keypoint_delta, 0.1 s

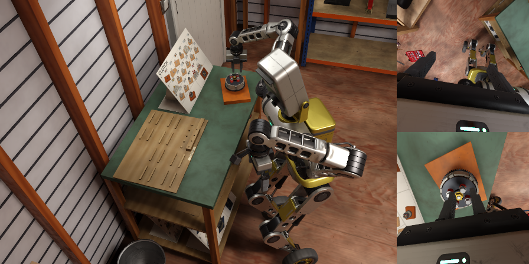R 78 1380 1659, 0 100 0, 99 0 -10, 30. L 93 1060 738, 0 100 0, -24 0 97, 110. Base. Camera 1527, -7 75 66, 100 10 0

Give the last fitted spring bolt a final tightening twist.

R501459496500500499500500499 L500500500 B500500500
